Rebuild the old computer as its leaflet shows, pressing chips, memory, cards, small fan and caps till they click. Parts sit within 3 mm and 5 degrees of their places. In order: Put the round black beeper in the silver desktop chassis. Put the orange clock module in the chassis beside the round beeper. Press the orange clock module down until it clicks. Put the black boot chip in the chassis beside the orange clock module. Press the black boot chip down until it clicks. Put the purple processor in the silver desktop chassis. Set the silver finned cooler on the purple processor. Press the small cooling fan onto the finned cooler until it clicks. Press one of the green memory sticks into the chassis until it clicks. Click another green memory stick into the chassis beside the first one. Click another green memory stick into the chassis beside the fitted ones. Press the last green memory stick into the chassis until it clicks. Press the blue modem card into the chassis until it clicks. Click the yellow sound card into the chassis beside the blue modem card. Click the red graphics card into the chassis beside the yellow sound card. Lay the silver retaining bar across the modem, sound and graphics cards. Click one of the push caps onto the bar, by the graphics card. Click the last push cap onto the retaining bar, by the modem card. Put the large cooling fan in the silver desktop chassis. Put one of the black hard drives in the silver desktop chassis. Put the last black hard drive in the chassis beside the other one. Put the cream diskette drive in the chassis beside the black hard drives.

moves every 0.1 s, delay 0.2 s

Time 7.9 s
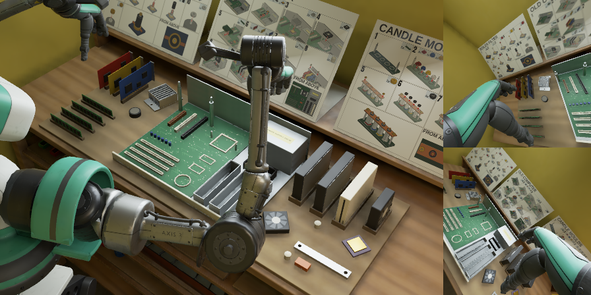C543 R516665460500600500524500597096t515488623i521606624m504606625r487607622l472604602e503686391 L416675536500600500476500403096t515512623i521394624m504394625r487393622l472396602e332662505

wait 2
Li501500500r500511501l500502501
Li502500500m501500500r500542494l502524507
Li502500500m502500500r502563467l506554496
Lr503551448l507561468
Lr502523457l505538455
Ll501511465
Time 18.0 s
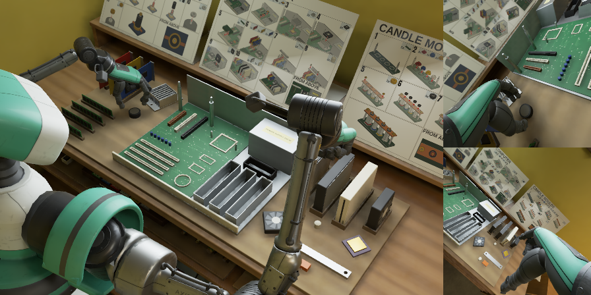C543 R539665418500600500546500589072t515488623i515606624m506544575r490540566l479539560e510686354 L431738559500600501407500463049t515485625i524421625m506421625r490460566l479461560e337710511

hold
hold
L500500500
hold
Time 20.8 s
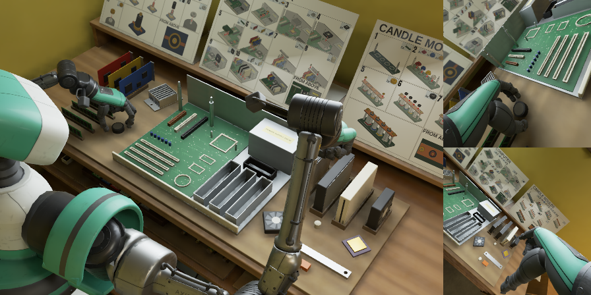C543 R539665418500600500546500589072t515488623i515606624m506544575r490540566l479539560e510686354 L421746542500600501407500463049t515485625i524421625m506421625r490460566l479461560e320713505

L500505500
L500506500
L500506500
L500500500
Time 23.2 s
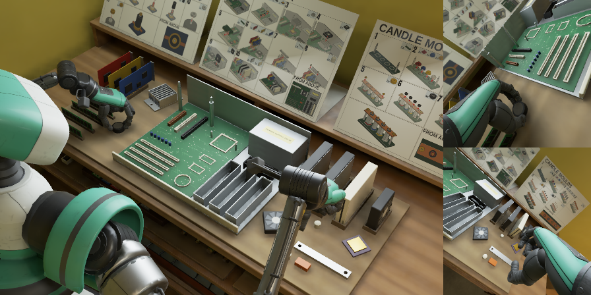C543 R541708422499600500555500584017t517524606i517569608m506544575r490540566l479539560e497704339 L421746542501600501407501463029t515475624i523431625m506430625r490460560l479461555e320714505

R502540504500503500500t500500499i500498500e488510493 L506485493
R502540503500503500500t501503499i501496498m500500498r500500498l500500499e488508493 L515482484
R502539503500503500500t501500500i500499500m500500499r500500499l501500500e489506493 L524484474r499499499l500499499
R502534502t500503500i500498499l500500499 L530487465
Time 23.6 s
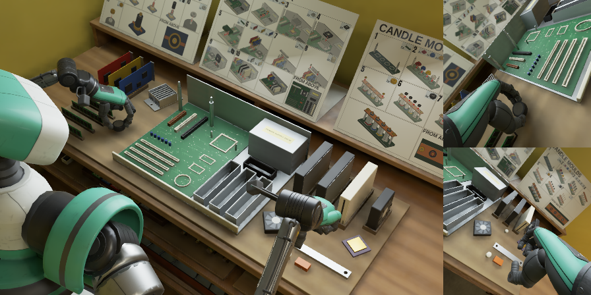C543 R542724423499600500557500582016t516524606i517567608m506544574r490540566l479539560e492710336 L423743540501600501407501463029t515475624i523431625m506430625r490459557l479459552e321713505

R501528502t500501501i499502501m500500501r500500501l500500501e493509498 L533490461
R501519501500501499500i500502500e494512500 L535492460r500498499l500499499
R501513501e496510501 L536494461
L535495460
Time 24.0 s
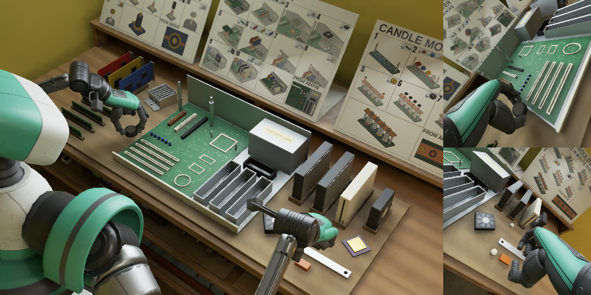C543 R543737424500600500559500581013t517527606i517566608m506544574r490540566l478539560e488712334 L435738526501600501407501463029t515475624i523431625m506430625r490458557l478459552e329714508

R500502500 L535497460
L535499460
L536500460
L535502460
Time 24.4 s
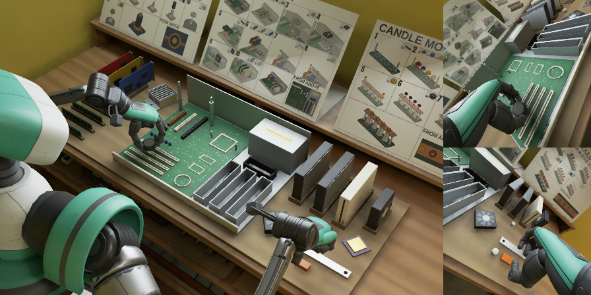C543 R543740424500600500560500580014t517527607i517567607m506544574r490540566l478539560e487715334 L448736512501600501407501463029t515475624i523431625m506430625r490457556l478458551e344715510

L534503461e540500494
L530505466e535500493
L525506472e528500493
L517505480
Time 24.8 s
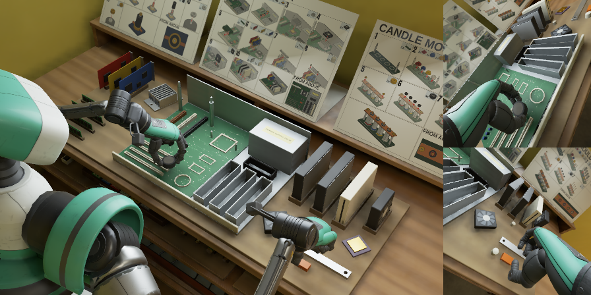C543 R543740424500600500560500580014t517527607i517567607m506544574r490540566l478539560e487715334 L462737496501600500407501463029t515475624i523431625m506430625r490457556l478458551e361716508

L511503487
L505502494
L502502497
Lt499491498
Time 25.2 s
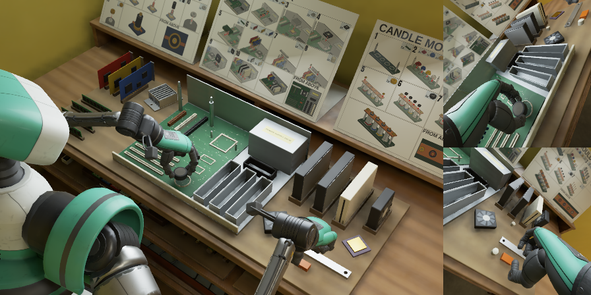C543 R543740424500600500560500580014t517527607i517567607m506544574r490540566l478539560e487715334 L470739487501600501407501463029t515475624i523431625m506430625r490457556l478458551e370716506

hold
L500499500
hold
hold
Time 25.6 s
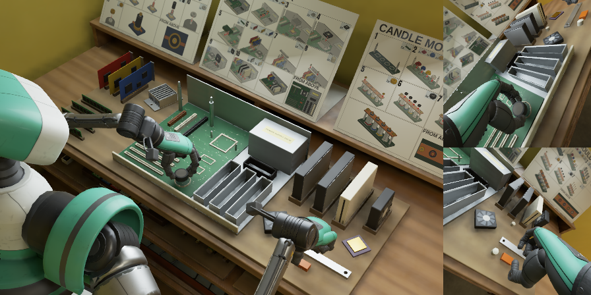C543 R543740424500600500560500580014t517527607i517567607m506544574r490540566l478539560e487715334 L471740487501600501407501463029t514475624i523431625m506430625r490457556l478458551e371717506

hold
L500500500
L501502499501499500500
L502504499502499500500
L501505499502500500500
L500505499
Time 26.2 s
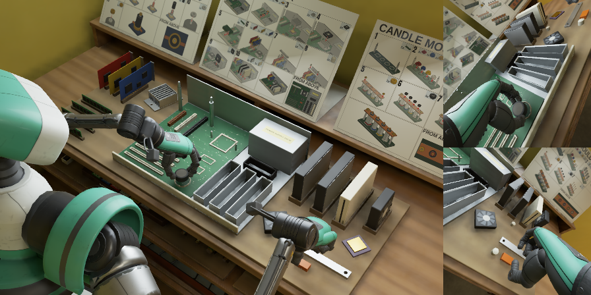C543 R543740424500600500560500580014t517527607i517567607m506544574r490540566l478539560e487715334 L471740487501600501408501462029t514475624i523431625m506430625r490457556l478458551e371717506

L500505499
L500506500
L500506500
L499505500
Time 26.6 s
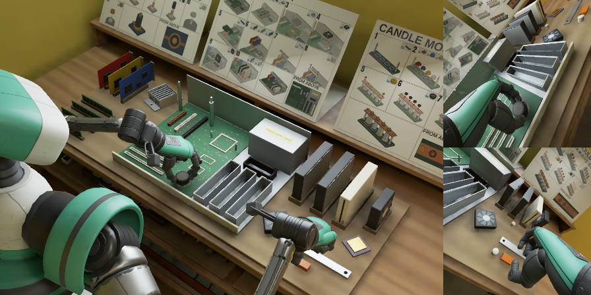C543 R543740424500600500560500580014t517527607i517567607m506544574r490540566l478539560e487715334 L472742486501600503407502462029t514475624i523431625m506430625r490457556l478458551e371717505

L499503500
L500500500
hold
Lt501491499
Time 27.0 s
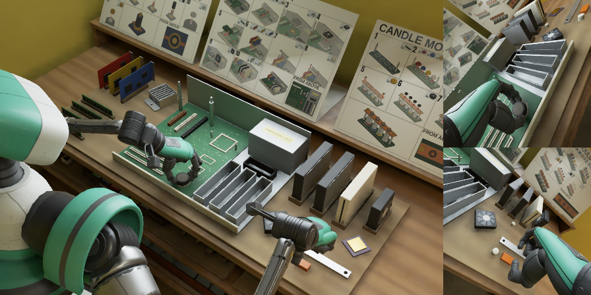C543 R543740424500600500560500580014t517527607i517567607m506544574r490540566l478539560e487715334 L472743486501600503407503462029t514475624i523431625m506430625r490457556l478458551e371718505

hold
hold
hold
R500506500 L499500500t501493499i500502500m500504499
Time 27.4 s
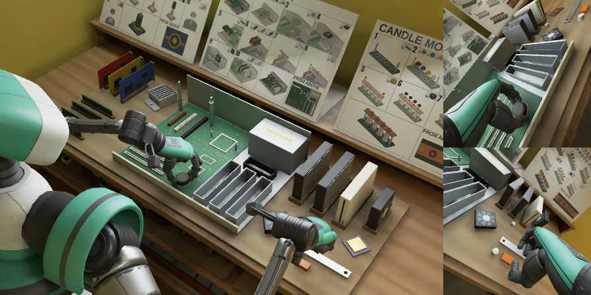C543 R543740424500600500560500580014t517527607i517567607m506544574r490540566l478539560e487715334 L472743486501600503407502462029t514475624i523432625m506430625r490457556l478458551e371718505

R501513500 Lt500498500i500501500m500501500
R501521499 Lt500501500i500499500m500499500
R501525500 L500499500t500501500i500499500m500499500
R500523500499500500500 Lt500502500i500498500m500498500
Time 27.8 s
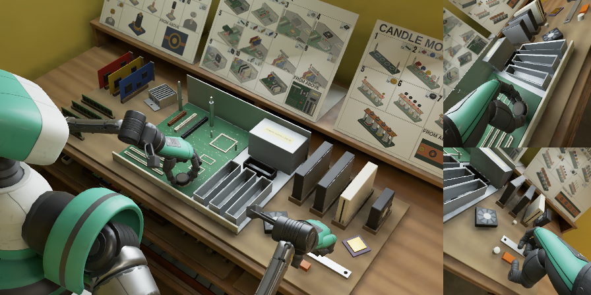C543 R543743424500600500560500580014t517527607i517567607m506544574r490540566l478539560e487715334 L472743486501600503407502462030t514476625i523431625m506430625r490457556l478458551e371718505

R499517500 Lt500502500i500497500m500497500
R500508500500500500500 L500497500t500503500m500497500
R500503500 L500494500t500503500m500499500r500501502l500501501
L500491500t501502500i500499500r500502506l501502505
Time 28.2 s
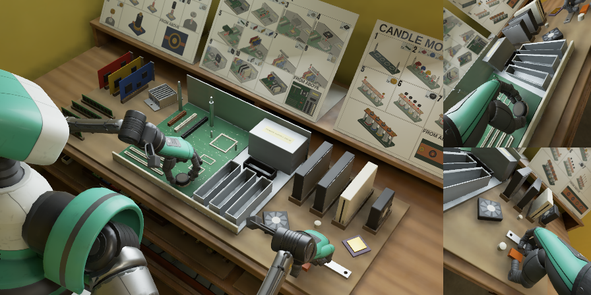C543 R543751424500600499560501580014t517527607i517567607m506544574r490540566l478539560e485716334 L472743486501600503407502462034t514478625i523429625m506427625r490457556l478458551e371718505

L500490500i500499500r500501504l501503505
L500490500i500499500r500503504l500501504
L500492500i500499500m500499500r500502504l500500503
L499495500
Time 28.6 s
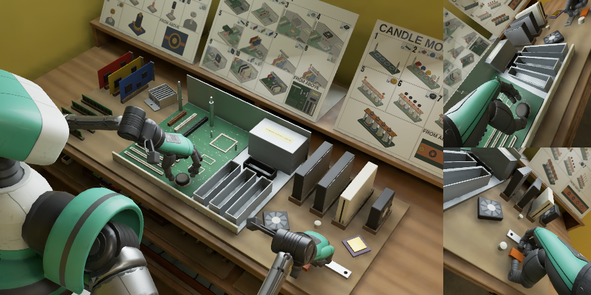C543 R543752424500600500560500580014t517527607i517567607m506544574r490540566l478539560e485716333 L472740487501600503407502462038t515480625i523427625m506426625r490459561l478460555e371717505

hold
Lr500500502l501500501
L500500500r500499502
Ll500500501
R500501500 Ll500501501
